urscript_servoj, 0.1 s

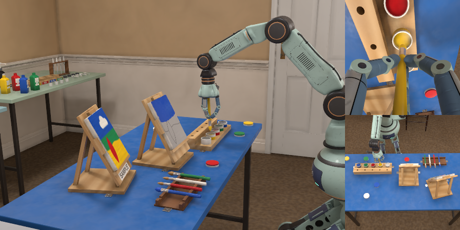R joints 21 26 85 6 63 -150, 482 -181 131, -5 4 -100, -60 80 6, 6, tips 0 -12 146, 9 6 145, -8 5 145. Torso joints 177. Base. Camera 427 1634 608, 12 -96 -25, -99 -12 -1
servoj([0.3656, 0.4451, 1.4784, 0.0977, 1.1060, -2.6266])
rq_move(245)
set_thumb([0.000, -0.012, 0.146])
set_index([0.009, 0.006, 0.145])
set_middle([-0.008, 0.005, 0.145])
set_torso([0.177])
set_base([0.000, 0.000, 0.0000])

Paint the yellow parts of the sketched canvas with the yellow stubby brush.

servoj([0.2669, 0.3764, 1.5212, -0.0293, 1.0815, -2.5198])
rq_move(255)
set_thumb([0.000, 0.003, 0.138])
set_index([-0.006, -0.006, 0.133])
set_middle([0.007, -0.005, 0.134])
set_base([0.000, 0.000, 0.0001])
